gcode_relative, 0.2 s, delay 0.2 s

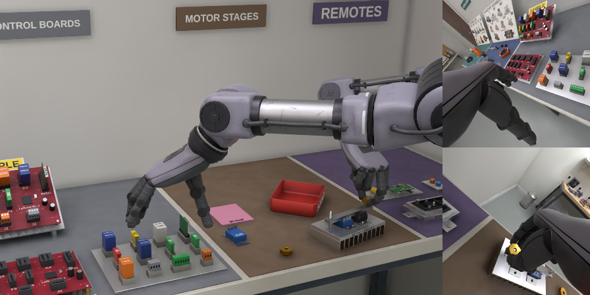R 280 -415 939, 0 0 -100, -67 74 0, 18, tips 15 30 124, 22 62 126, 5 63 124, -12 43 55, -28 39 51. L 622 -17 1035, 0 0 -100, -100 0 0, 96, tips 15 12 123, 26 -105 124, 5 -106 125, -16 -106 122, -40 -102 103. Base. Camera 386 926 1483, 16 -94 -32, -99 -17 2

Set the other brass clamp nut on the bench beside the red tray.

T1 G91 G1 X-0.2 Y-0.4 Z2.2 A-0.2 B0.1 C0.0 S2.9
